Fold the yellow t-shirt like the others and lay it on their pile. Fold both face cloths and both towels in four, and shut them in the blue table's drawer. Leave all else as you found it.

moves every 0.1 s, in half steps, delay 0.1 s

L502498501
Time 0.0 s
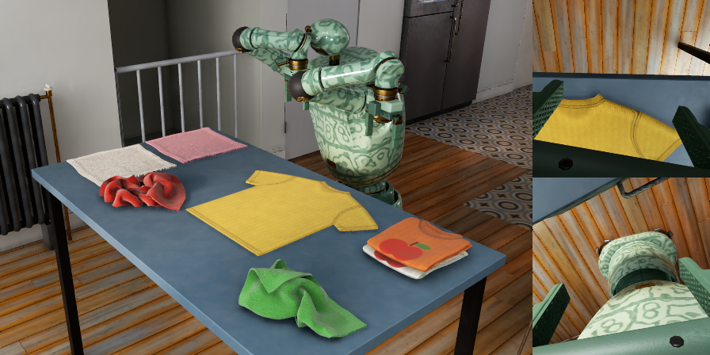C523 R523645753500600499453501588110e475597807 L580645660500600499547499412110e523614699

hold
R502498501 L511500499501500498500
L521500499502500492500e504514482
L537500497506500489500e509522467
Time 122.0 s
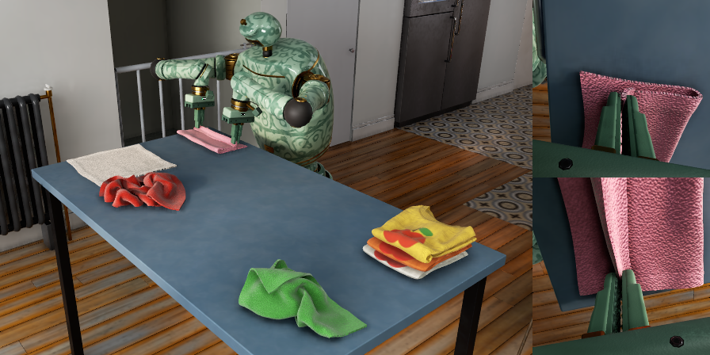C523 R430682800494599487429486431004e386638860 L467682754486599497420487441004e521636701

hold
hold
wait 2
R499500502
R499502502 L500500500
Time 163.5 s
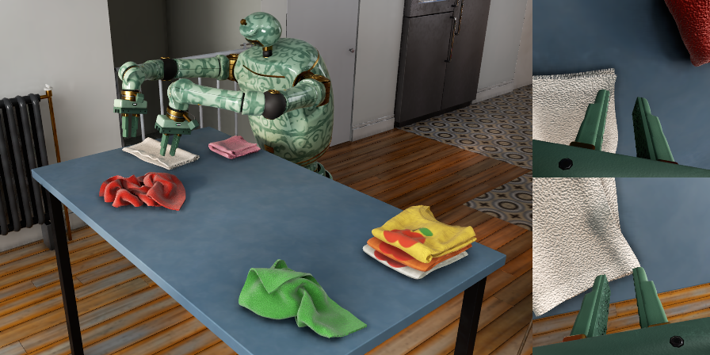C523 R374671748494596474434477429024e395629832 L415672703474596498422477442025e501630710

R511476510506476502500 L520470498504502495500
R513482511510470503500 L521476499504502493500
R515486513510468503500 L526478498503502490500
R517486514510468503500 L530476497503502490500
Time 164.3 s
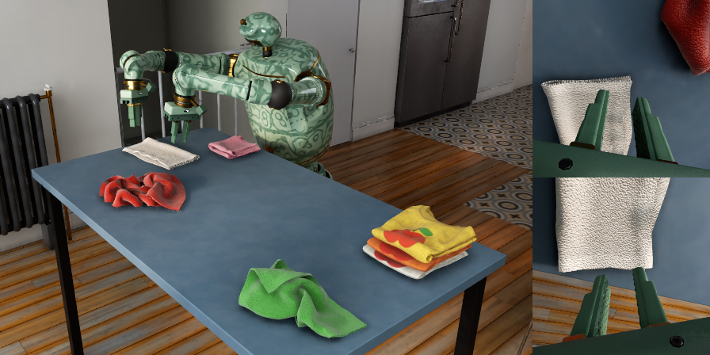C523 R380664754500599485472485405024e397622832 L427661701484599503418488443025e507622708

R527490519510470503500 L545476498503502490500
R527490519510472503500 L543478497504502493500
R522492516508476502500 L535482495504500495500
R517494512506482502500 L526486498502500494500
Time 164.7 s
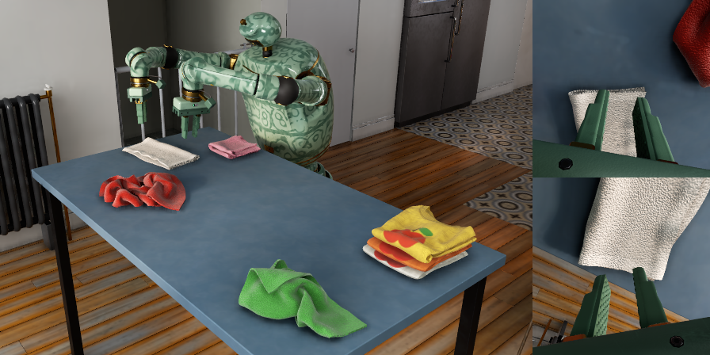C523 R386662758500600492494492401024e397618833 L436656700489599506417494444025e512619706

L513492500
hold
L502500501
hold
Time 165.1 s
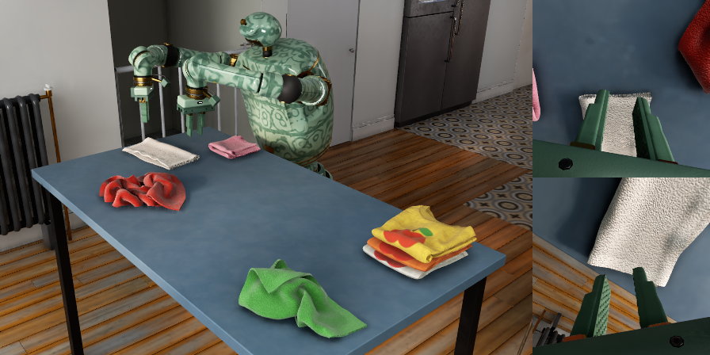C523 R387662759500600493500493400024e397618833 L438655700491599507417497444025e512618706

R502500501500498500520
R500502500499492502500
R499508497499484504500
R499512496498476506500
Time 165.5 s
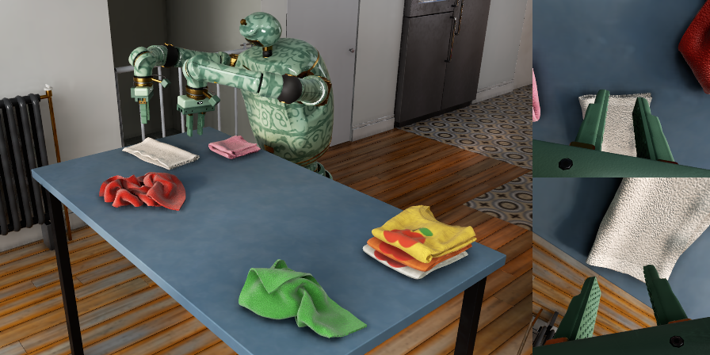C523 R387663758499600493506493400044e397618833 L438655700491599507417497444025e513618706

R498516493498470508500
R496518492499466510500
R496518492499464510500
R498516493497464510500
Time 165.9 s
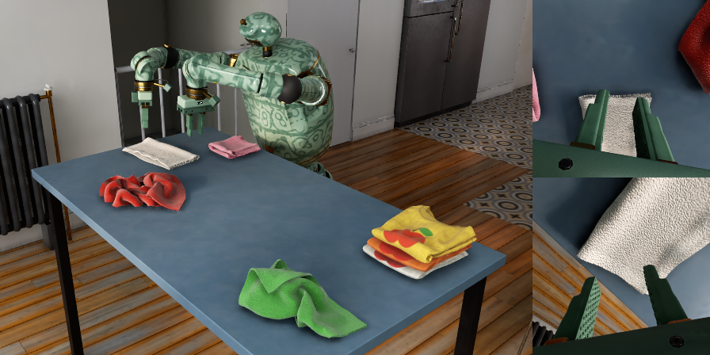C523 R386667756494599491531493405044e397620833 L438655700491599507417497444025e512618706

R498516493497466510500
R498516493497466510500
R498516493499464510500e495516503
R497516495499464510500
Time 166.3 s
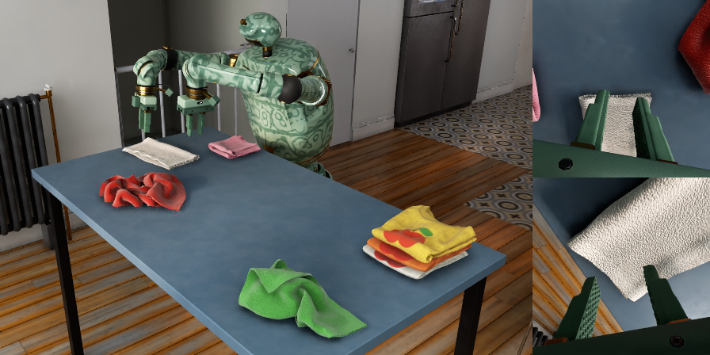C523 R386670755490599487555495417044e396622834 L438655700491599507417497444025e512618706

R497516495497466510500
R499516496498466508500
R501514496498466508500
R501516496498470508500
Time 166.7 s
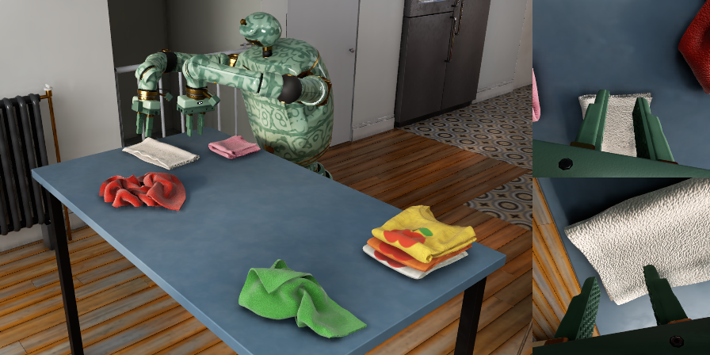C523 R385674754488598483572497431044e395624835 L438655700491599507417497444025e512618706

R499522497498476508500
R499534497499486504500
R501542498
R503536499
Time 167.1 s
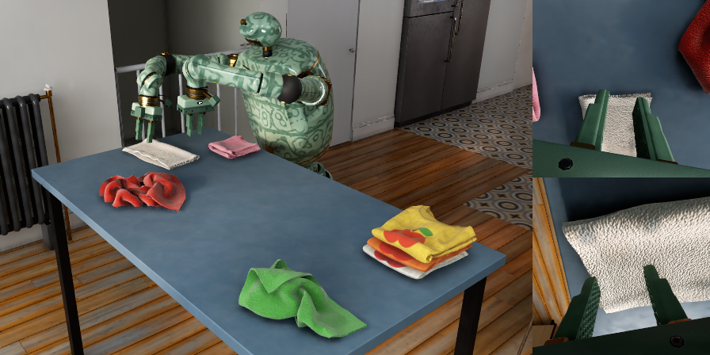C523 R385681753486597480582500443044e393629836 L438655700491599507417497444025e512618706

R502526501500500500500
R502514501
hold
hold
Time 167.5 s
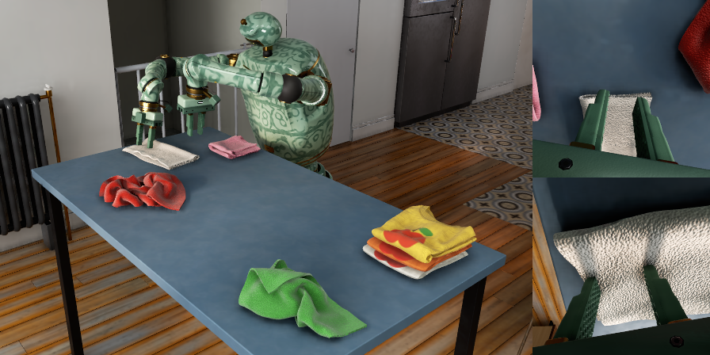C523 R385684753486597480582500443044e393630836 L438655700491599507417496444025e512618706

hold
R505508497502500501490 L500498500
R510508495502500501490
R508508496500500500497
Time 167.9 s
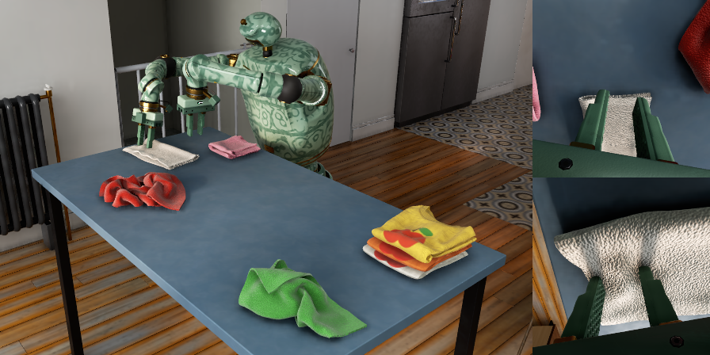C523 R386684752485597480582501443034e394630835 L438655700491599507417496444025e512618706

R505508497
hold
hold
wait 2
R508508496501500498490
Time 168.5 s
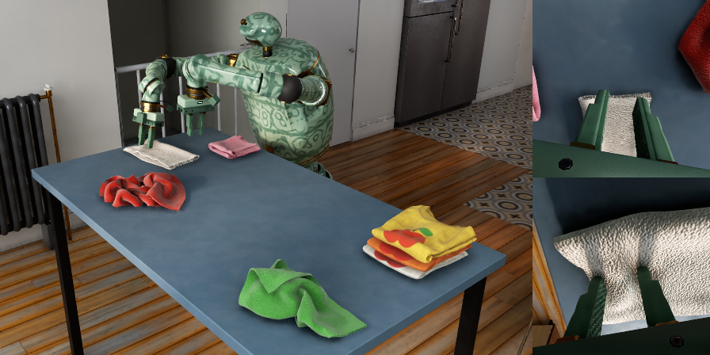C523 R386684752485597480582500443032e394630835 L438655700491599507417496444025e512618706

R511508493501500498490
R510508495501500498490
R504508499500500500497
hold
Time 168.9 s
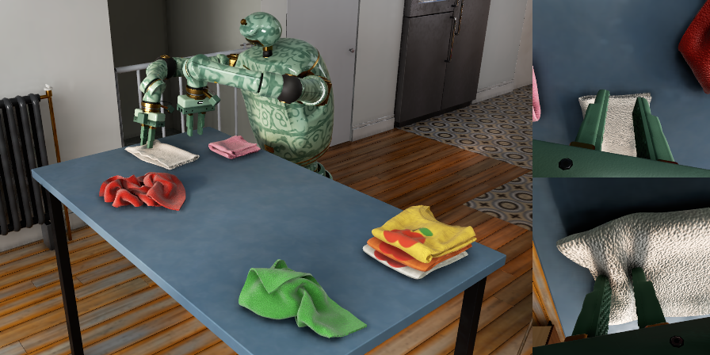C523 R388684751486597480582500443020e394630834 L438655700491599507417496444025e512618706

hold
R502508501
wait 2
R508508496503500499490
R513508494503500499490
R513508494500500500494
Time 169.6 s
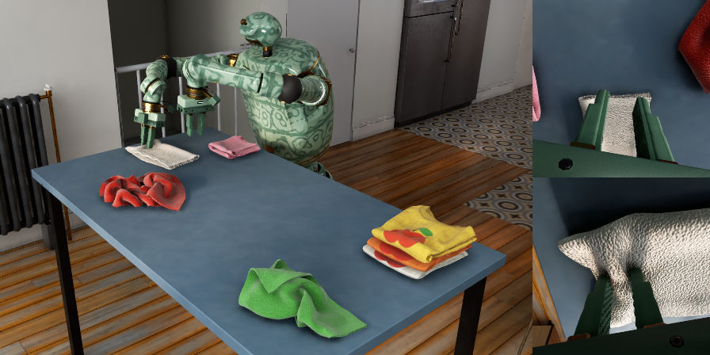C523 R388684750486597480582500443012e395630833 L438655700491599507417496444025e512618706

R507508498500500500494
R502508501501500498495
R502508501501502498495
R502508501500502500495
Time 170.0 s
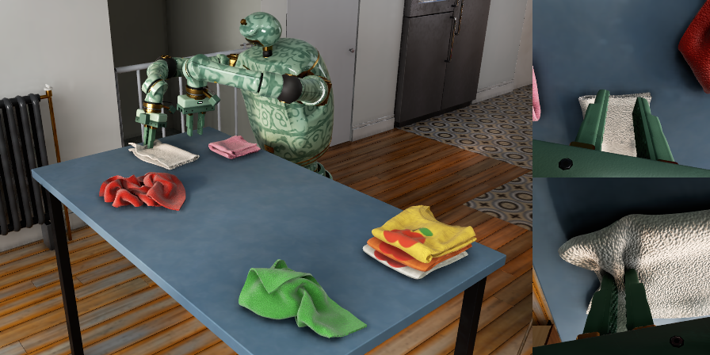C523 R389684750486597480582500443009e395630833 L438655700491599507417496444025e512618706

R502508501500500500500
hold
hold
hold
R505498497 L503498497
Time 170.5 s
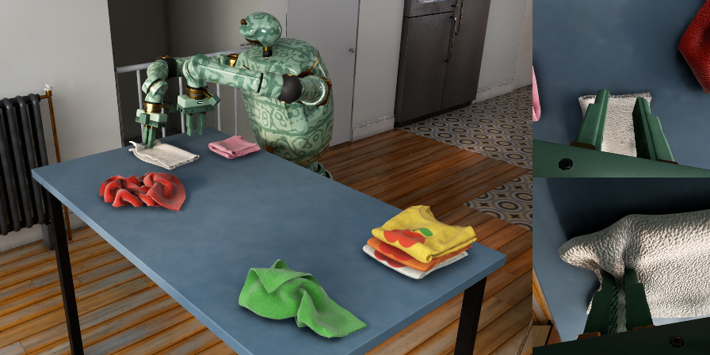C523 R389684750485597480582500443009e395630833 L438655700491599507417496444025e512618706

R508488494500500500500 L504498495
R514474490497500501500 L507496490
R518462485495500503500 L512492489
R521458481497502503500 L514492488
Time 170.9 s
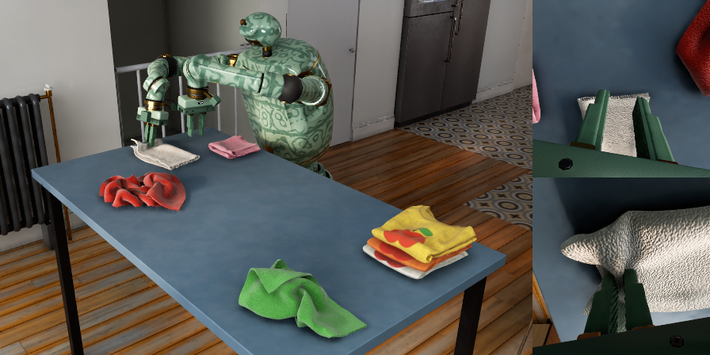C523 R392679747485596478582500443008e396627832 L440654698491599507417497444025e514617706

R523460480 L514492488
R524462478501502503500 L514492490
R526466477501502503500 L515490492
R529470474501504504500 L518490491
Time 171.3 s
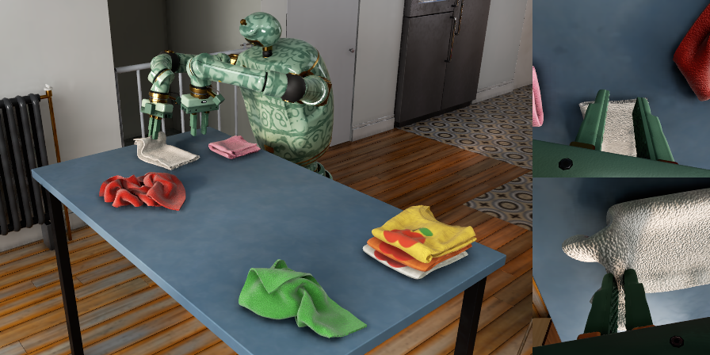C523 R397671743483596479581502442008e400622826 L442653696491599507417496444025e516616705

R532476472 L518490489
R533486471501504503500 L516490488
R533494471503504503500 L516490488
R535502469503504505500 L518490489
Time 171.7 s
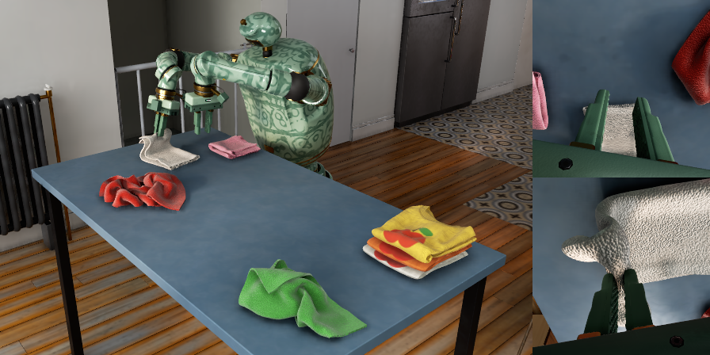C523 R403668736480596481580504440008e407620819 L446651693491599507417496444025e519615705

R535504469501504504500 L518488489
R535508471501504504500 L518488489
R533512471503504505500 L521488488
R530520472503504505500 L522488484
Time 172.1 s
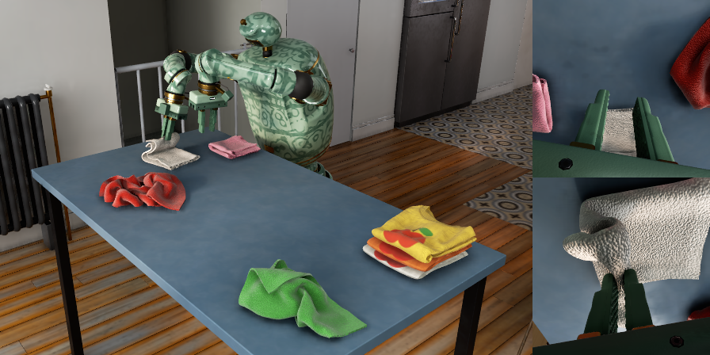C523 R410670731477596483578507438008e412620813 L449649691491599507417497444025e521614705

R529526476503504505500 L524486483
R525530481503504505500 L527484481
R522530484503506505500 L530482480
R516524488503506505500 L527482481
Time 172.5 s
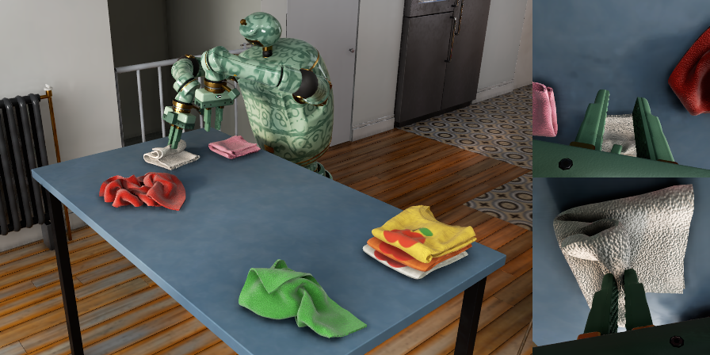C523 R416677725473595487575512435008e422624804 L455645686491599507417496444025e526612704

R511518493503504503500 L521488488
R505508497501502503500 L511494493
hold
hold
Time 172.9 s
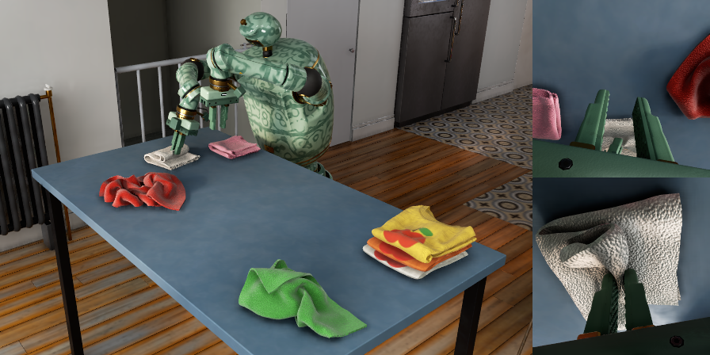C523 R418679724471595488574514434008e425626802 L458644684491599507417497444025e528612704

L501498503
R500500500501500498523
R503500499497500497500
R506500496496500494500
R506498496494500494500
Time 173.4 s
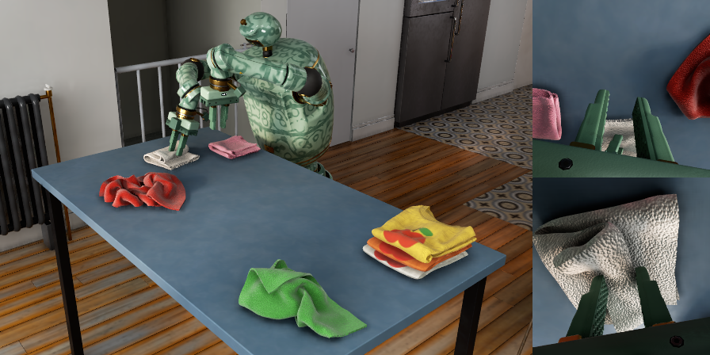C523 R418679723473595487574512434031e425626803 L458644684491599507417497444025e528612704

R506498496494500494500
hold
R503500499499500497500
hold
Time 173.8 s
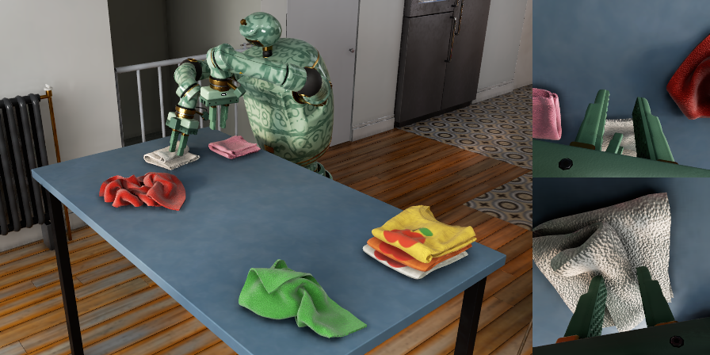C523 R419679723476596484574508434032e423627803 L458644684491599507417497444025e528612704

hold
R508500494496500494500
R520500483489500488500
R532500472485500482500
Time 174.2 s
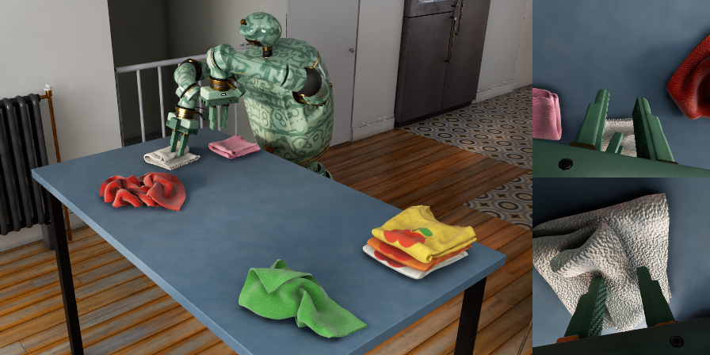C523 R420679721479596482575504433032e423628803 L458644684491599507417497444025e528612704

R538500466480500479500
R541498463478500476500
R541494465480500477500
R533482475485500482500
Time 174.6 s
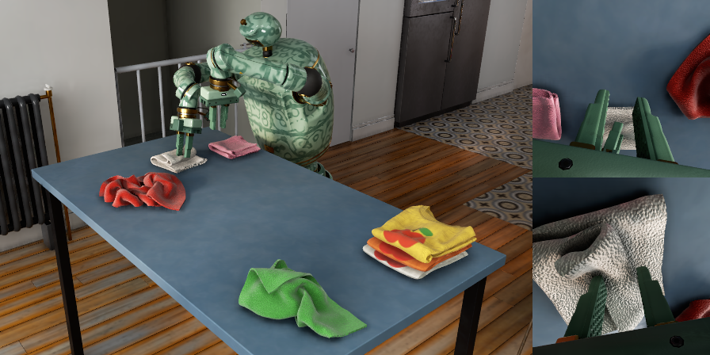C523 R428679714494595469573483434032e423632803 L458644684491599507417497444025e528612704

R523468486491500489500
R512456495
R508452501501500498500
R501452509504508499500
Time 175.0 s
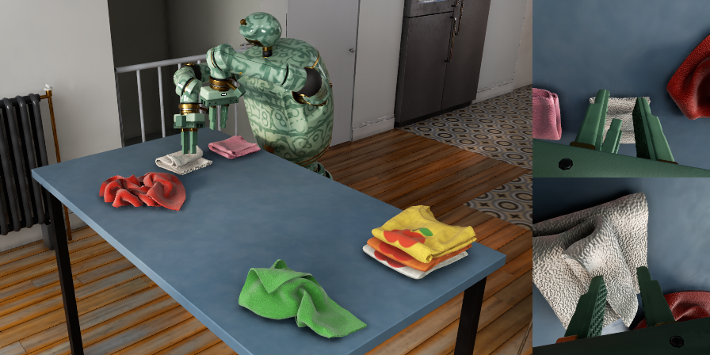C523 R432672711501593464572474435031e424628803 L458644684491599507417497444025e528612704

R495456515508516501500
R490460526510520501500
R485464533510522501500
R481470538508520501500
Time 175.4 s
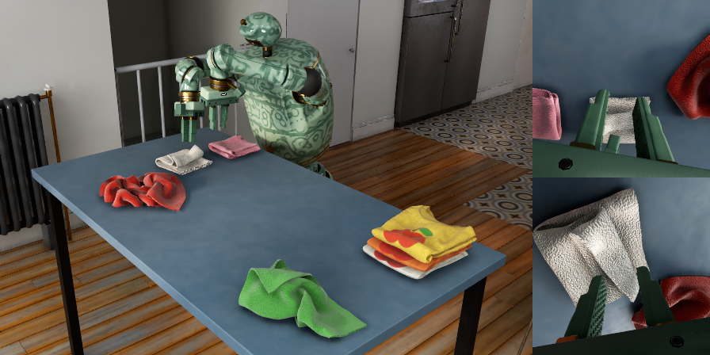C523 R431664714498595469565478428031e425623803 L458644684491599507417497444025e528612704

R481472540509518499500
R480474542509516499500
R482474543506514500500
R482474543506514500500
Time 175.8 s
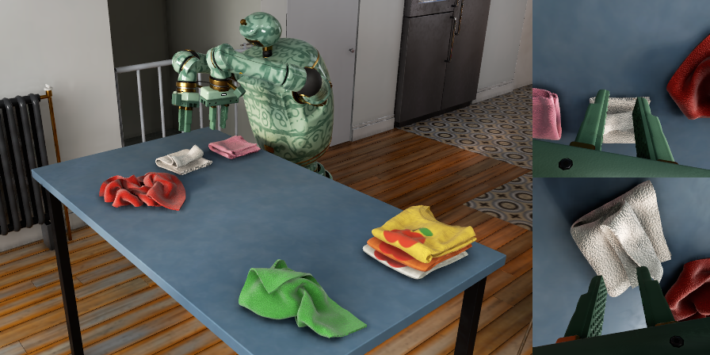C523 R426657724494597476553483417031e419617809 L458644684491599507417497444025e528612704

R480474542508516501500
R480476542508516501500
R480478542508516501500
R480478544509518499500
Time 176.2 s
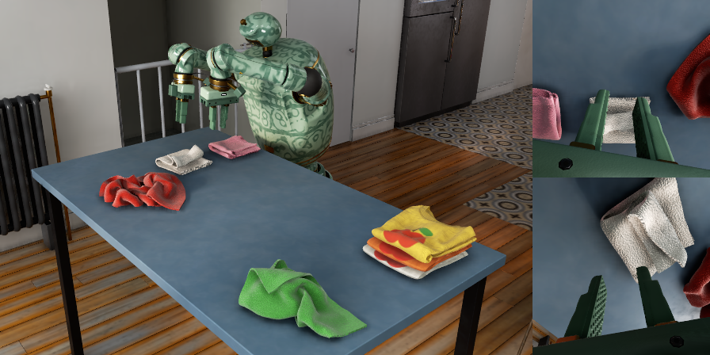C523 R422653731491598481545487412031e416613812 L458644684491599507417497444025e528612704

R480478544509520499500e485486520
R480478544508522496500e484488518
R482480543506524494500
R480478542506528494500
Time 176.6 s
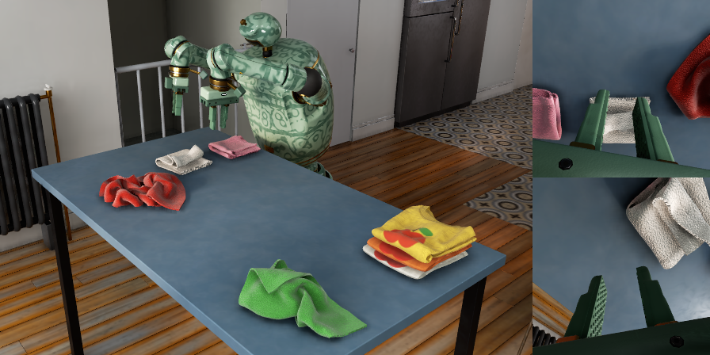C523 R417648742491599489529492405031e411609819 L458644684491599507417497444025e528612704

R480480544506530494500
R480482544506530494500
R480482544507530492500
R480484544507532492500
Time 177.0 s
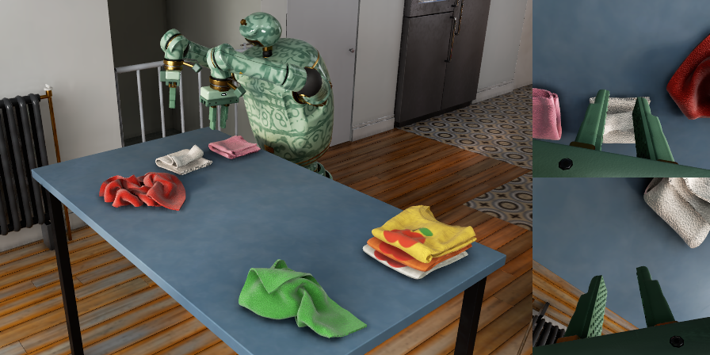C523 R413644751494600494507495400031e408606825 L458644684491599507417497444025e528612704

R480486542507532492500
R483490534506526494500
R486494523504520495500
R494498513
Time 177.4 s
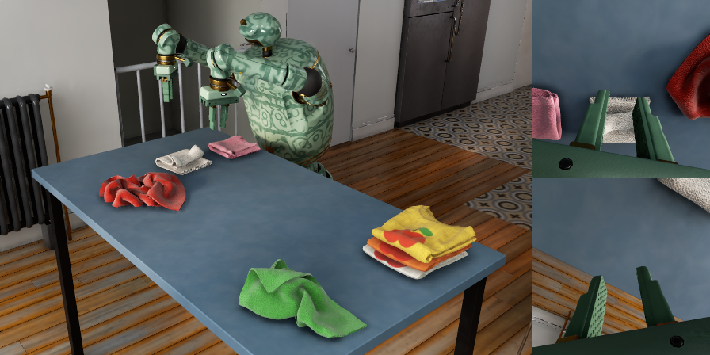C523 R409642759499600500486499401031e405605829 L458644684491599507417497444025e528612704

hold
hold
hold
R505506491499496502476
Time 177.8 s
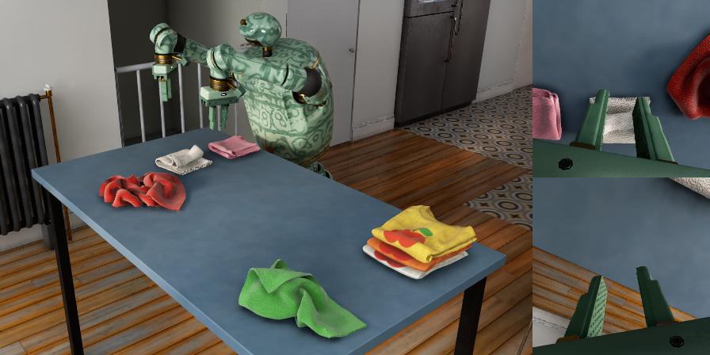C523 R408642760500600500483500401031e405605830 L458644684491599507417497444025e528612704

R508514482497490503500
R512522470496484505500
R512530464494480504500
R514534458492478506500
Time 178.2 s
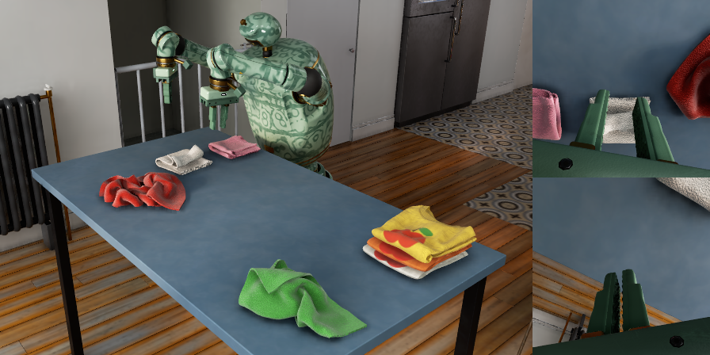C523 R410645755497600498492498400005e406608825 L458644684491599507417497444025e528612704

R514534458492476506500
R515532459492476506500
R515532459491476508500
R514532458491474508500
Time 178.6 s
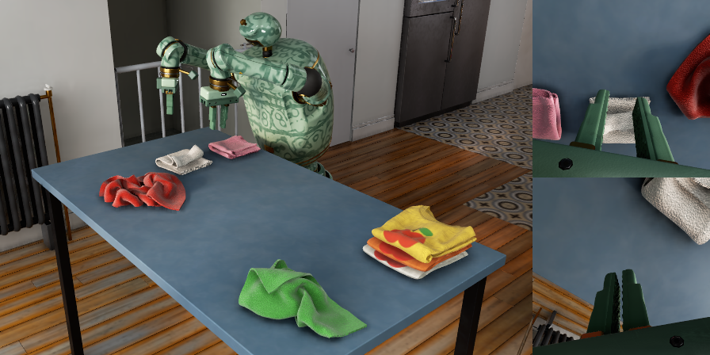C523 R412653746494599492509492401005e408613820 L458644684491599507417497444025e528612704

R513534460491472508500
R515534461491472508500
R515534461491470508500
R514534463489468509500
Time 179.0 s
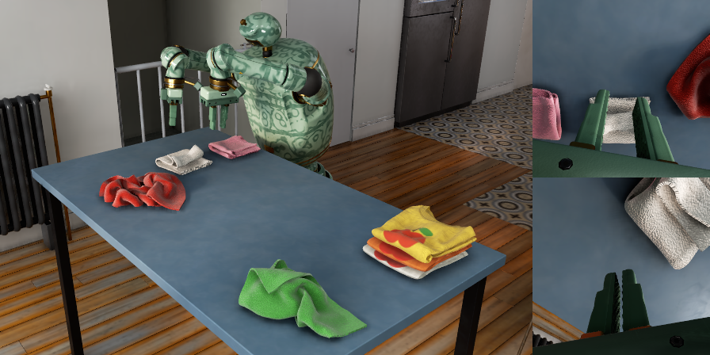C523 R415661736491598484530488405005e410618816 L458644684491599507417497444025e528612704

R513534466489468509500
R511532472491468508500
R507530477491470508500
R509538480492480504500
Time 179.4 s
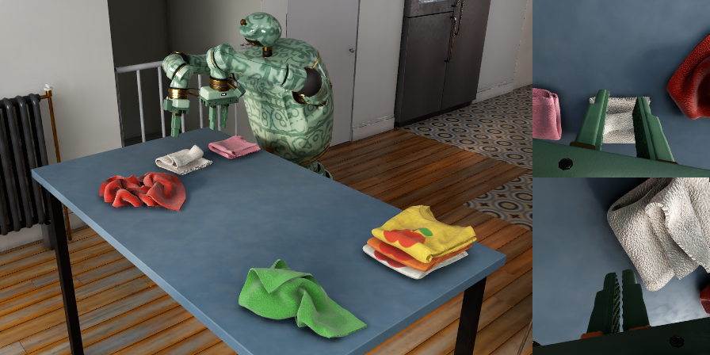C523 R418668729490596475553484416005e410624814 L458644684491599507417497444025e528612704

R509544480494488500500
R509548480496492499500
R508546482496492499500
R508538488497492497500
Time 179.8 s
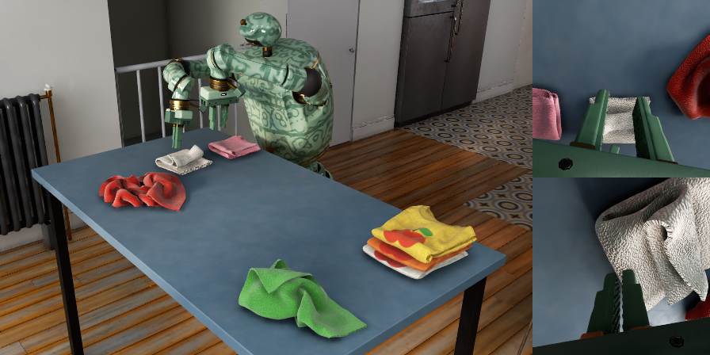C523 R419677725492595471560481422005e411629812 L458644684491599507417497444025e528612704

R506528494499494497500
R503516499498496499500
hold
hold
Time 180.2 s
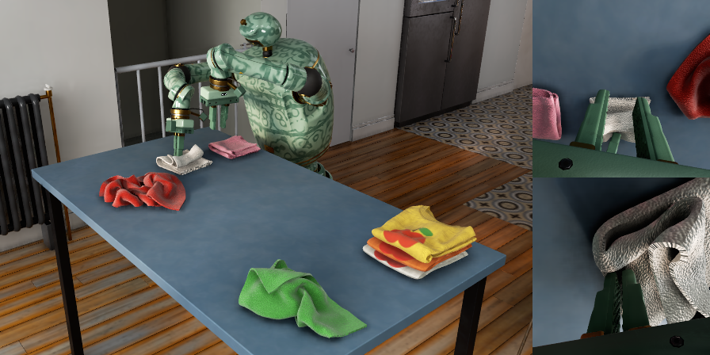C523 R420683723494595469563479425005e411634812 L458644684491599507417496444025e528612704

hold
R506502494502500501525
R513500485
R512500489
